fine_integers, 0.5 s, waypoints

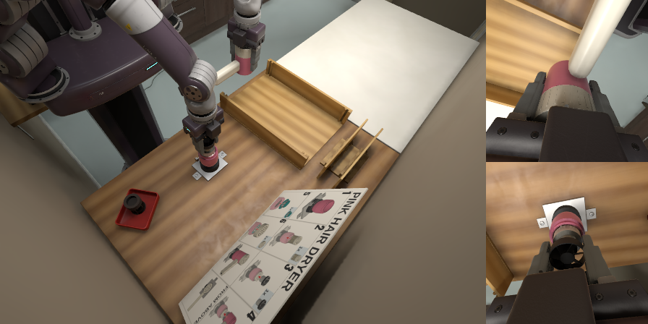R 434 26 979, -1 -1 -100, 0 -100 1, 43. L 334 285 1054, 0 1 -100, -98 -19 0, 58. Base. Camera 752 -204 1551, -31 39 -87, 73 68 5
43393,2566,97872,31355,-48,-119,4348,33386,28451,105402,-24257,19944,105,5812,0,0,0

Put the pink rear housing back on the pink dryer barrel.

43376,2593,97571,31368,-49,-63,7248,33393,28458,105418,-24259,19945,94,4836,17,-6,0
